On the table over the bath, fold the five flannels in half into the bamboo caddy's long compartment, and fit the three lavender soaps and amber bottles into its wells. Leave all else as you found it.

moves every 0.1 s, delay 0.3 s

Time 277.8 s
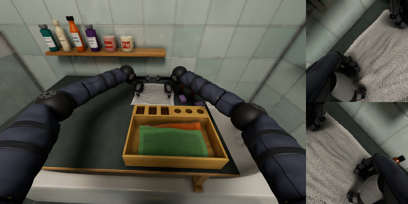C540 R527610403500600503485497599043t514517625i521574625m504576625r487570622l472572609e580568314 L482610406500600503475503403041t515480624i521423626m504424626r487424622l472421609e430558315 E500540

Rt501516497i500494499m500495499l500499500 Lt501491499i500506499m500503499
Rr500499500 Lt501483496i500510498m500505498l500504500
Rr500499500 L499506501t501483496i500509498m500506498r500502500l500502500
Rt502512498i500496500m500496500r500498500l500498500 L499506502t502482496i500508499m500506499r500502500l500502500
Rt501509499r500497500l500497500 Lt501490498m500505499r500503500l500503500
Rt502512498i500494499m500495500 L499505500i500505499m500505499r500504500l500504500
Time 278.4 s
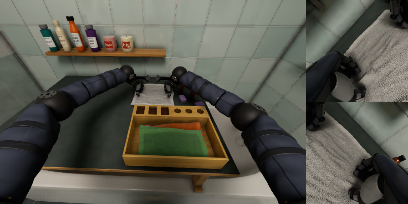C540 R527610403500600503485497599029t515526623i521568625m504572625r487569621l472571609e580568314 L482610406500600503475503403025t515470622i521431624m504428625r487430622l472428609e430558315 E500540

Rt501509498r500497500l500497500 Lt500499501m500505500r500504500l500504500
R501506500t500504499i500497499r500497500l500497500 L499506499t500503501i500503500l500503500
Rt500499500i500499500r500497500l500497500 Lt499506502i500501501r500502500l500503500
Rt499497501i500501501r500497500 Lt499507502m500503500r500502500
R501506500t499496502 Lt499507502l500502500
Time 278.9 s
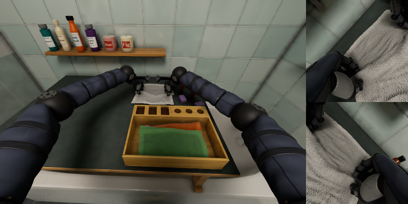C540 R527610403500600504485496599017t516535622i521564624m504569625r487565622l472567609e580568313 L482610406500600504475504403013t516461621i521434624m504431625r487435622l472433609e430558315 E500540

Rl500499500 Li500499500m500502500
R501507499t499496501 Lt500506502r500499500l500498500
Rt499500500i500499500m500496500r500498500l500498500 Lm499500500r500500499l500499500
Lt500500501i500501500m500501500
Lt500496499i500504499m500503499r500501500
Lt501494498i500505499l500501500
Rt500504499i500497499m500495499 Lt501489496i500509498m500506498
Rt501509497i500494498m500493498 Lt501487496i499509498
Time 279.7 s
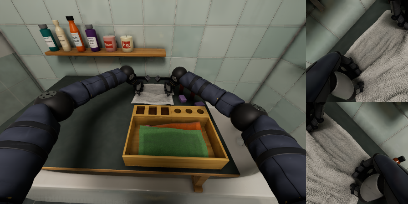C540 R527610403500600504485496599016t516535623i521563625m504569625r487562622l472563609e580568313 L482610406500600504475504403017t515465623i521434625m504431625r487437621l472434609e430558315 E500540

Rt501516495i499491497m500491498 L499505499t502483493i499513496m500508498
R502506499t502519493i499490497m500491498 Lt502486493i499513496m500507498r500501500l500501500
Rt502520491i500489496m500490497r500498500l500499500 L498506499t502486493i500514496m500507499r500502500l500502500
R502506500t502520491i500488496m501491498l500498500 Lt502486493i500515496
R501506500i500487496r500498500 Lt502485492m501506498r500502500l501502500
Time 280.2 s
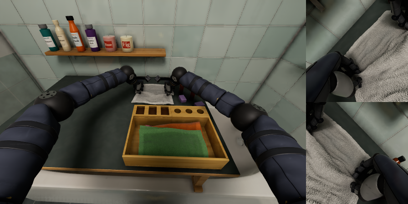C540 R527610403500600504485496599007t516540621i520560624m504564624r487561622l472563609e580568313 L482610406500600504475504403002t516454619i521437624m504437623r487438622l472435609e430558315 E500540

R501506500t502521490m500493498r500498500l500498500 Lt502484492i499516495m501507498r500503500l501503500
R501507500t502522489i499486495m500492497r500497500l500498500 Lt502483492i499517494
Ri499486495l500498500
Rm500492498 L499507499r500501500l500501500
Ri500485495 Lt501483491i498518494m500507497r500501500
Rt502523489r500498500l500499500 Ll500501500
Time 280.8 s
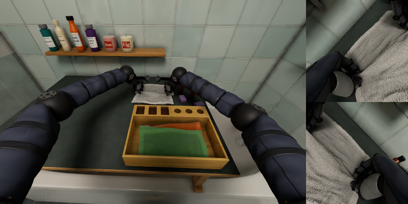C540 R527610403500600504485496599004t517541622i521559624m504561624r487558622l472559609e580569313 L482610406500600504475504403001t517454620i522438625m505438624r487442622l473440609e430558315 E500540

Rm500491497 Lt502482491m500508497
Rt502524489i499485494r500498500l500498500 Lt502482491r500501500
R501507500i498484494 Ll500501500
Rr500498499
Rt502524488m501491497 L498507500
R502507500
Rt503525488l500499500
Ri500483494m500491497
Rr500499500
Rr500498500
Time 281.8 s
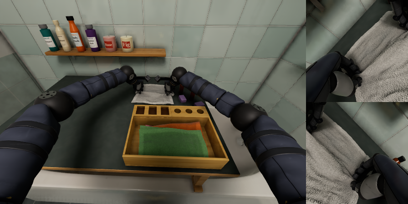C540 R527610403499600504485496599004t516541622i520559625m504560625r487555621l472556609e580568313 L482610406501600504475504403001t516454620i521438625m504438624r487443622l473442609e430558315 E500540

R502507500t503526487i500482493m501490496l500499500 L498506500
R502506500 L498505500
R501504500 L498503500
R501501500498501499500 L498501499
R501498499 L498498499i499518493
R500495499 L498494500
R500491500r500499500 L499490500499500501500
R501489500499500500500 L500489500
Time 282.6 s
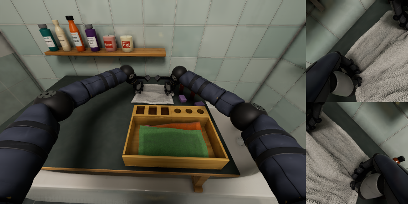C540 R527609403500600503486497599003t517541623i522558625m505559625r487554622l472555609e580568313 L482609406500600503475503403000t516454620i520438625m504439624r487444622l473442609e430557315 E500540

R501489500t502527487 L500489499
R500488500 L500489499
R499488499500500499500m500490496 L499488500
R500487499l500499500 L499487500499500500500
R500487500r500499500 L500486499
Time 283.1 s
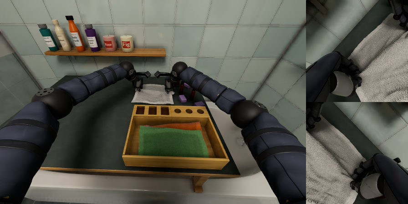C540 R528604403500600502486498599003t518541623i522559625m505559625r487553622l472555609e579565313 L482604405499600502475502403000t516454620i520438625m504439624r487444622l473442609e430555315 E500540

R500486500i498482493 L500486499
R500485499499500500500 L500486499
R500484498t502527486 L500484499
R500483498t502528486i499481492 L500482498
R500481498 L500481497
